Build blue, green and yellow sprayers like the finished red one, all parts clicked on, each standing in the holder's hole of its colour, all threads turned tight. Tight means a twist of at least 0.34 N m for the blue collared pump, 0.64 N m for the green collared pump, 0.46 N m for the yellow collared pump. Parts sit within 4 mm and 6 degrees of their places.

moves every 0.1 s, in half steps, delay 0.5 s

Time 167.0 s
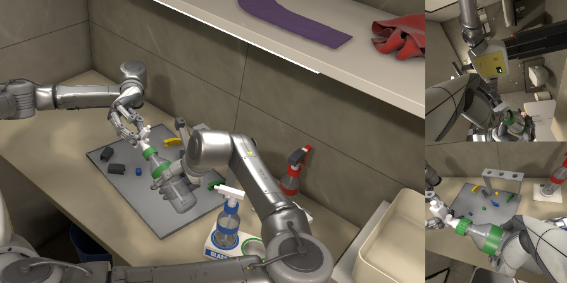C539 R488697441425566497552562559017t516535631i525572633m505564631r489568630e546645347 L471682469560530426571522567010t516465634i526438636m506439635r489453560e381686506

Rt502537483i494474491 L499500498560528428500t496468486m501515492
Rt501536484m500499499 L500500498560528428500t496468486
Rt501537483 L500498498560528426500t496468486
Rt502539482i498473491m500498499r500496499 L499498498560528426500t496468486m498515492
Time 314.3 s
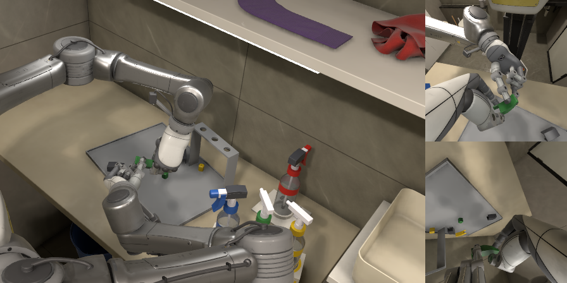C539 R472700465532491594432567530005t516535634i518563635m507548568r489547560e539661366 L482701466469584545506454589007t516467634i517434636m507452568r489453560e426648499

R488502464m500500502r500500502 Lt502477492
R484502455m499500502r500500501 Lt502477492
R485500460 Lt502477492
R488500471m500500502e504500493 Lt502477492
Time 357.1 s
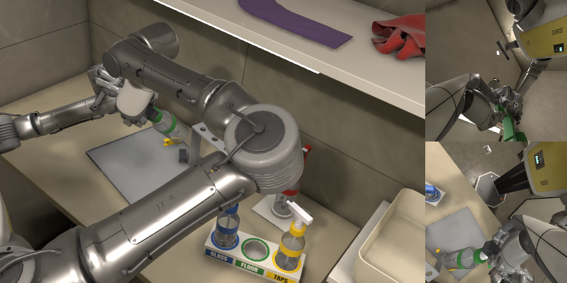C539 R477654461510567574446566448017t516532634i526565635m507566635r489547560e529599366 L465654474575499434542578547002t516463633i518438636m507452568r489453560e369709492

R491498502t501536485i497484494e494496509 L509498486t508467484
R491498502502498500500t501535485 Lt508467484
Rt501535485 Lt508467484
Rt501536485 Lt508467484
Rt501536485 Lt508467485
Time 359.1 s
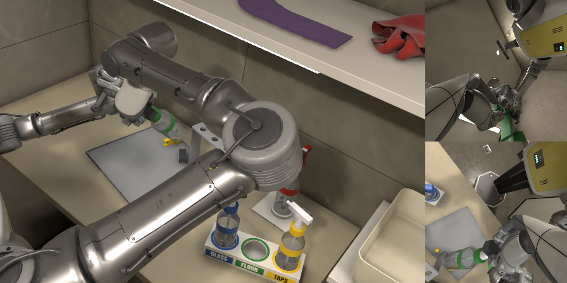C539 R476654462510567574446566448017t516533634i525566635m508566634r489547560e528598366 L466653473575499434542578547002t516463633i517438635m507452568r489453560e370709492

R488498506502496500500t504536484 L514500483t504467485
Rt504536484 Lt504467485
Rt504536484 Lt504467485
Rt504536484 Lt504467485
Rt504536484 Lt504467485
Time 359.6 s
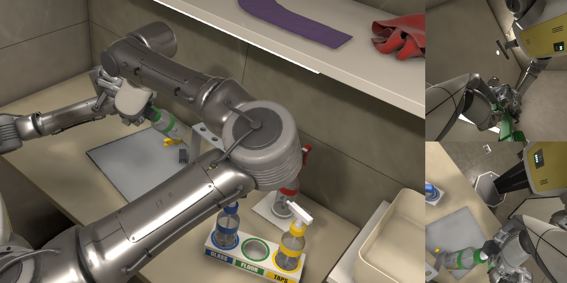C539 R476654462510567574446566448017t516533634i525566635m508566634r489547560e528598366 L466653472575499434542578547002t516463633i517438635m507452568r489453560e371709492

Rt504536484 Lt504467485
Rt504536484 Lt504467485
R491498504t504534485i498482493m498484493 L510500484t504468486i507534482
R494498501502500500500t504533486i498483493m498485493 L507500487t503469487i506533483
R498498500t504532487i498484494 L504500493t503470487i506532484
R501498496500500500500t503531487 L501498496t503471487i506531484
R503498497t503531487 L499498496t503471488
Rt503531488m500486494 L499500496t503471488i505530485
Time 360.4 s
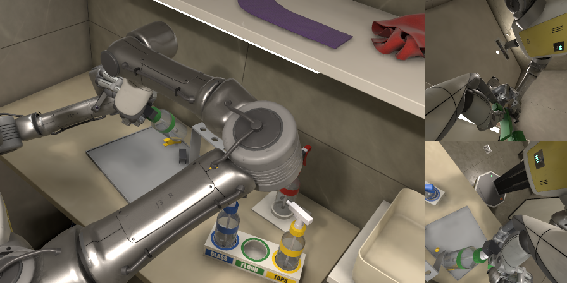C539 R476654462510567574446566448017t516533634i525566635m508566634r489547560e528599366 L466653472575499434542578547002t517463633i517438635m507452568r489453560e371709492

R501498496t503531488 L499500498t503471488
Rt503530488i498485495 Lt503471488
Rt503530488 Lt503471488
Rt503530488 Lt504471488
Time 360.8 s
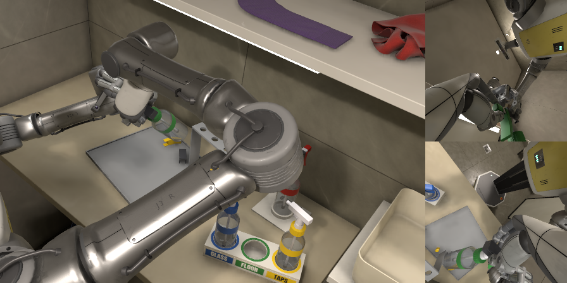C539 R477654461510566574446566448017t516533634i525566635m506566635r489547560e528599366 L466654472575499434542578547002t516463633i518438635m507452568r489453560e371709492

Rt503530488 Lt504471488
Rt503530488 Lt502485495i502516494
Rt503530488 Lt500500499i500501500
Rt503530488 Lt500501500i500499500
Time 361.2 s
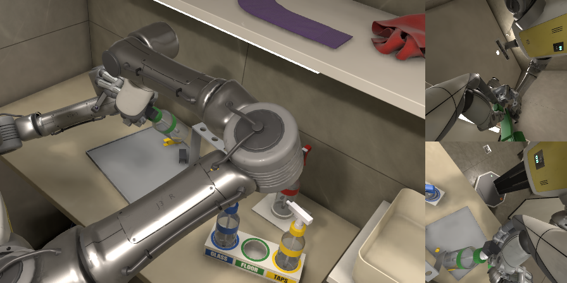C539 R477654461510567574446566448017t516533634i526566635m507566635r489547560e528599366 L466654473575499434542578547002t516463633i518438635m507452568r489453560e370709491

Rt503530488
Rt504530488 Lt500499500i500499499
Rt504530488 Lt500500499
Rt504530488 Lt499504500i499495500m500500501
Rt504530488 Lt499509500i499490500m500499504r500502505
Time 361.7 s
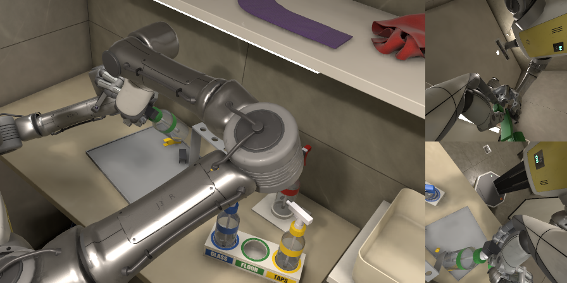C539 R477654461510567574446566448017t516533634i526565635m508566635r489547560e528599366 L466654473575499434542578547004t516465633i518437636m507452568r489453560e371709491

Rt504530488 Li499491500m500501505
Rt504530488 Lt499503501i499495500m500501508r500501506
Rt504530488 Lm500500506r500501506
Rt504530488 Lm500500502r500501505
R499498496t504530488 L494498501m500500502r500502504
Rt504530488 L484496509m500500502r500501502
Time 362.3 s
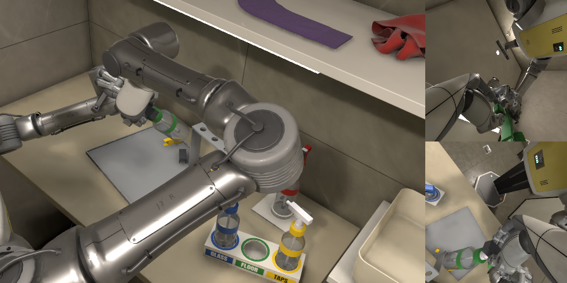C539 R477654461510567574446566448017t516533634i526565635m508566635r489547560e528599366 L466654473575499434542578547012t515469633i517431635m507452569r489453561e370709492

Rt504530488 L474496516
Rt504530488 L466494523m500500502
Rt504530488 L466494523
Rt504530488 L474496516
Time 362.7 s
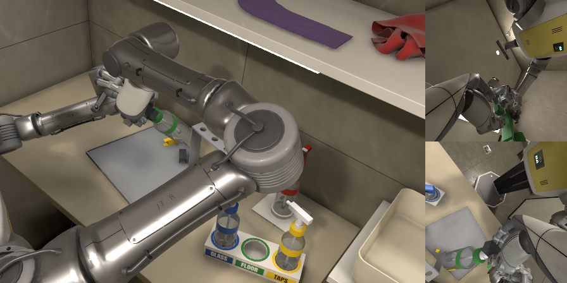C539 R477654461510567574446566448017t516533634i526565635m508566635r489547560e528599366 L466654473575499434542578547018t515473634i517426635m507452577r489456569e370709492

Rt504530488 L486498509m500500501
Rt505530488
Rt505530488m498485493
Rt505530488i497485494 L499496496
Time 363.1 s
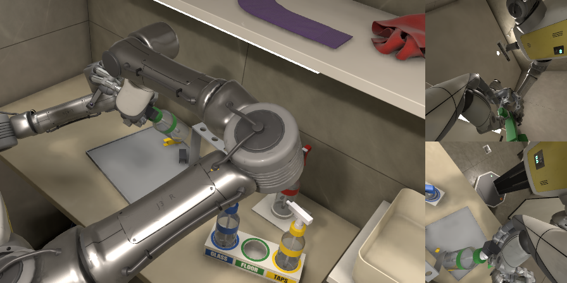C539 R477654461510567574446566448017t516533634i526565635m508566635r489547560e528599366 L461653476575499434542578547017t515473634i517426635m507452579r489457571e366708492

hold
hold
hold
Lt499504500i499494500m499500502
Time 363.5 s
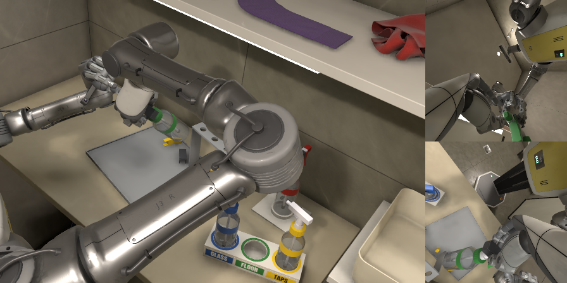C539 R477654461510567574446566448017t516533634i526565635m508566635r489547560e528599366 L457653480575499434542578547017t515473634i517426635m507453580r489457571e364707493

Rt505530488 Lt496522502i500473498m499494516r499499509
Rt505530488 Lt493545496i501455491m497464538r498485535
Rt505530488 Lt492555485i506444480m497428535r497442549
Rt505530488 Lt495545479i509458479m500419517r498413531
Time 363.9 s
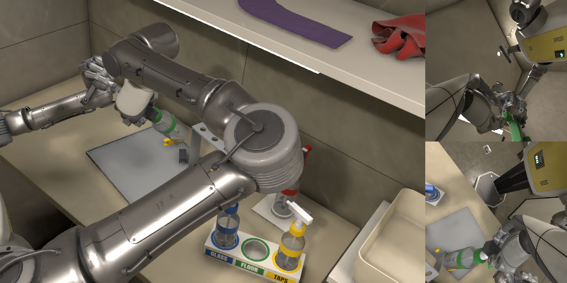C539 R477654461510567574446566448017t516533634i525566635m506566635r489547560e528599366 L457653479575499434542578547017t515473634i517426635m507453580r489457571e364707493

Rt505530488 Li507476484m503444498r501417502
Rt505530488 Lm503472492
Rt505530488 Lt500503497m501487494r502481490
Rt504530488
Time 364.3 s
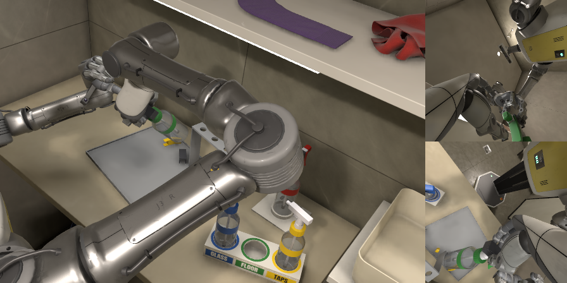C539 R477654461510567574446566448017t516533634i525566635m506566635r489547560e528599366 L457653479575499434542578547074t510504635i517391631m504435609r488452595e364707493

R502504499503508505500t504530488 L508500502494504509500t500501499
R507514504505518515500t504530488 L521500509484512523500
R518530510506528526500t504530488 L539504517474520539500
R528546519509538533500t504530488e528546484 L559508528468524548500e546476521
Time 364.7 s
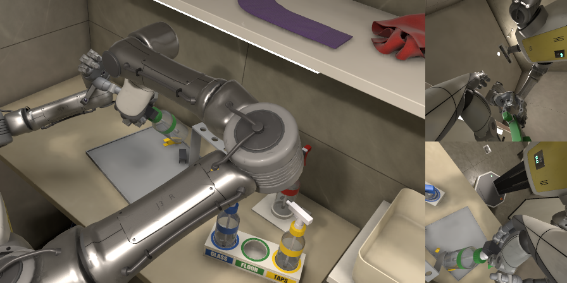C539 R477654461510567574446566448017t516533634i525566635m506566635r489547560e528599366 L457653479575499434542578547104t506538615i525358612m506363615r488360611e364707493

R535558525512542538500t504530488e531552481 L572510533467526554500e559474522
R535562525512544538500t504530488 L577512532467526556500
R533560524512542538500t504530488 L577516530465526555500
R530556521512542538500t504530488 L576518526465526555500
